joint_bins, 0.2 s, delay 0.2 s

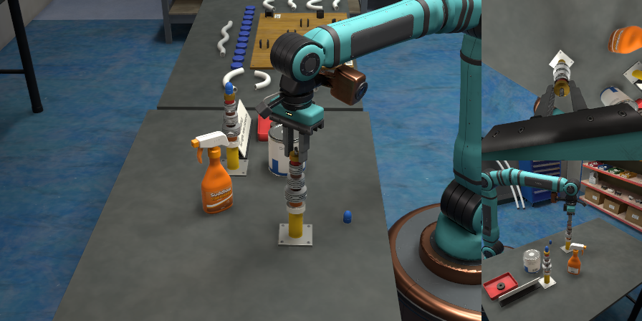R joints -22 3 89 0 88 165, 645 241 229, 0 0 -100, 61 -79 0, 28. Camera 939 1421 967, -12 -84 -53, -99 17 -4

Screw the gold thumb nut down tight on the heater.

128 128 128 128 128 95 91
